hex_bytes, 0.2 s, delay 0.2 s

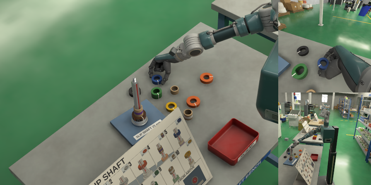R -38 1382 1363, -33 86 -38, -74 1 67, 32, tips 16 15 124, 15 78 125, 7 45 64, -10 42 56, -22 41 52. Base. Camera 1396, -6 73 68, 100 8 0

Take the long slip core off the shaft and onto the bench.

8407FA7A98008008009187F28157FF8008008008008088208008008008077FC824800800800
